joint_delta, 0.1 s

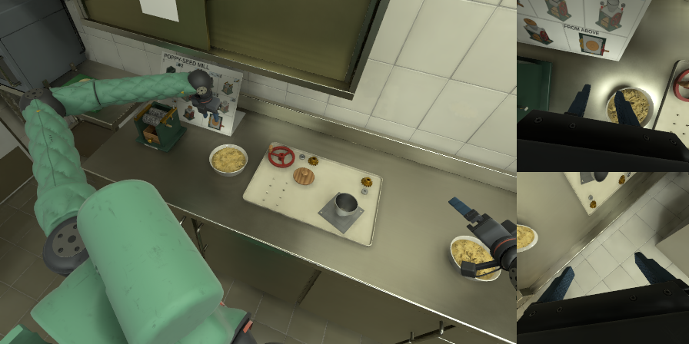R joints 100 100 -79 130 -88 48 -134, 604 -492 414, 80 34 -50, -6 87 49, 110. L joints 96 67 -96 109 -98 79 49, 764 426 171, 23 2 -97, 11 -99 0, 44. Torso joints 667. Base. Camera 35 -197 999, 55 28 -79, 51 -86 5

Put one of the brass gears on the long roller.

R500500500500501500500500 L500449488505467474559500 B500500500
